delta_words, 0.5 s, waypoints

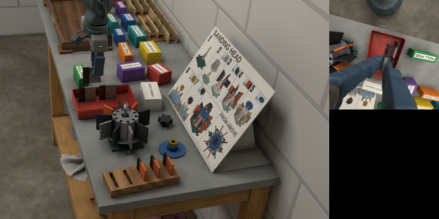R -148 856 1472, 1 100 -1, -26 1 97, 5. Camera 993, 5 55 83, 100 -8 0

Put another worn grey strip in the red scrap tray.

R left 11 down 23 away 11 ccw 2 close 5
